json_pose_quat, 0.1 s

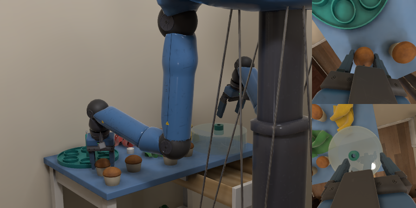R 417 -301 966, 39 0 -92, -1 -100 0, 94. L 440 293 857, 22 -15 -96, -57 -82 0, 58. Base. Camera -984 1012 1401, 81 -55 -20, -56 -83 -3
{"right": {"position": [0.417, -0.301, 0.966], "rotation": [0.000, 0.980, -0.003, 0.198], "gripper": 0.094}, "left": {"position": [0.440, 0.293, 0.857], "rotation": [0.039, 0.946, -0.294, 0.130], "gripper": 0.058}, "base": [0.000, 0.000, 0.000]}

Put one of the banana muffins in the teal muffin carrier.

{"left": {"position": [0.443, 0.294, 0.883], "rotation": [0.039, 0.946, -0.294, 0.131], "gripper": 0.057}}
